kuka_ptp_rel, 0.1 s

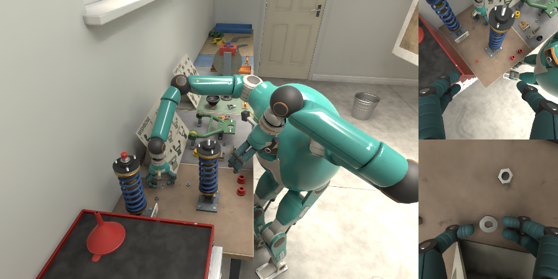R joints 114 49 -118 82 108 -53 64, 559 -189 7, 0 -1 -100, 96 -27 0, 42, tips 0 -30 130, 12 29 130, -12 29 131. L joints 124 96 -61 117 -49 90 -106, 381 211 410, 10 -36 -93, -97 -26 0, 100, tips 0 60 145, 12 -57 147, -12 -57 147. Torso joints 417. Base. Camera 741 686 895, -36 -73 -58, -90 44 0

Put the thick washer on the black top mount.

R: PTP_REL {A1 -0.33, A2 -0.25, A3 0.08, A4 -0.41, A5 -0.02, A6 0.08, A7 -0.13}
R: GRIP(42.5)
L: PTP_REL {A1 -0.03, A2 -0.06, A3 -0.03, A4 -0.07, A5 -0.04, A6 0.00, A7 -0.03}
L: GRIP(100.4)
